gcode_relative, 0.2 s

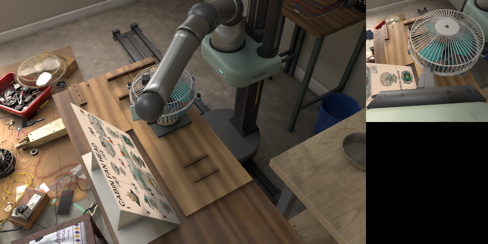R 543 308 1012, -18 -62 -76, -97 25 2, 0. Base. Camera 745 1023 1797, -27 -60 -76, -89 45 -4

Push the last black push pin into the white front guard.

G91 G1 X-0.1 Y1.5 Z7.3 A0.0 B0.0 C0.0 S0.3
